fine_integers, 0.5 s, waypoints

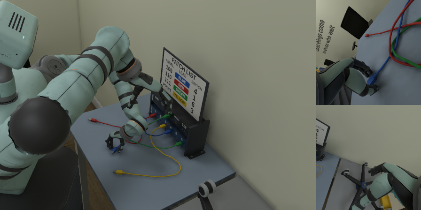R 405 0 1309, 0 0 -100, 100 0 0, 81, tips 13 -10 103, 18 89 104, 3 90 105. L 261 336 794, -9 -17 -98, 88 -47 0, 30, tips 13 -18 104, 20 -61 105, 5 -61 105. Base. Camera 420 -664 1824, 1 80 -61, 100 4 8
40494,-41,130862,-22182,-22197,35,8060,1259,-1033,10330,1783,8897,10428,338,8961,10529,26077,33621,79385,25944,15664,-2564,3032,1258,-1786,10428,2008,-6073,10527,535,-6084,10531,0,0,0

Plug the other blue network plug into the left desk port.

40498,-39,130858,-22182,-22197,34,8060,1258,-1031,10331,1785,8896,10429,337,8960,10529,26091,33581,79325,25929,15644,-2456,2071,1258,-2286,10428,2008,-5574,10523,534,-5561,10531,15,19,2
